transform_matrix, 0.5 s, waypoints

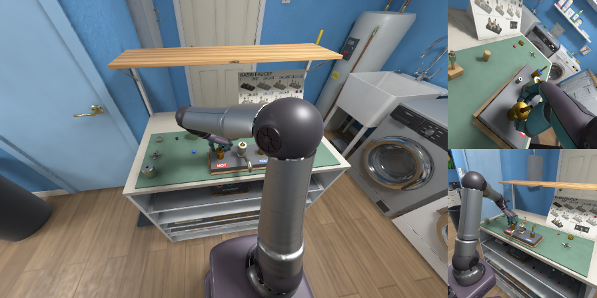R 490 99 91, 0 0 -100, 16 -99 0, 33, tips 11 22 124, 25 69 126, 7 72 126, -10 43 56, -22 42 51. Base. Head -7 46. Camera 23 144 580, 69 -9 -72, -13 -99 0
matrix: 0.987 0.162 0.004 0.490 0.162 -0.987 -0.002 0.099 0.004 0.002 -1.000 0.091; gripper: 0.033; thumb: 0.011 0.022 0.124; index: 0.025 0.069 0.126; middle: 0.007 0.072 0.126; ring: -0.010 0.043 0.056; little: -0.022 0.042 0.051
base: 0.000 0.000 0.000
head: -0.130 0.800

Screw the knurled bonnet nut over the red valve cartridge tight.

matrix: 0.987 0.161 0.001 0.488 0.161 -0.987 0.001 0.099 0.001 -0.001 -1.000 0.091; gripper: 0.056; thumb: 0.013 0.011 0.124; index: 0.024 0.083 0.125; middle: 0.007 0.083 0.125; ring: -0.010 0.042 0.060; little: -0.021 0.040 0.054
